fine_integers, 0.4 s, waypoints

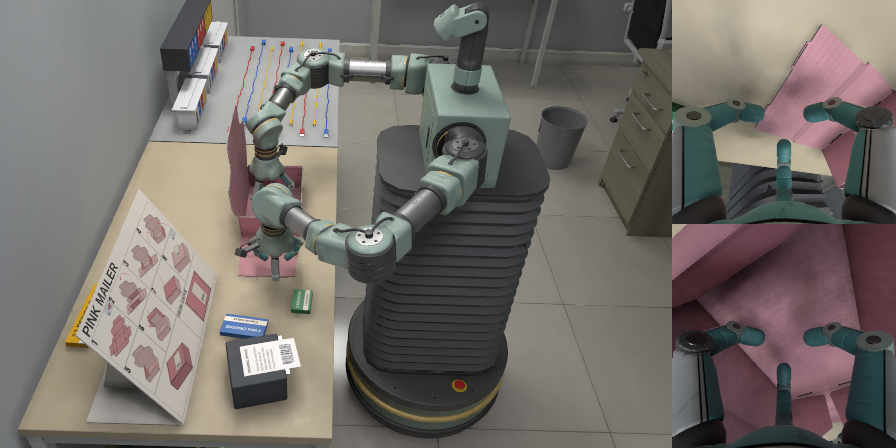R 525 4 22, 0 0 -100, -57 82 0, 47, tips 0 -32 133, 27 16 133, -27 16 133. L 477 277 28, 2 -21 -98, 90 -42 11, 47, tips 0 32 132, 27 -16 132, -27 -16 133. Base. Camera 339 1412 1105, 0 -77 -64, -100 -2 3
52492,383,2240,9353,-29967,-63,4700,0,-3154,13281,2709,1621,13289,-2723,1560,13253,47679,27746,2843,24940,15736,-1481,4730,0,3170,13228,2728,-1590,13249,-2746,-1579,13264,0,0,0

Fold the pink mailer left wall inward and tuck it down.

52357,300,1320,9085,-30034,-52,4672,0,-3197,13273,2696,1623,13297,-2758,1596,13282,48577,27531,1883,25220,15303,-1550,4714,0,3108,13248,2760,-1604,13228,-2755,-1648,13304,1,-1,-1
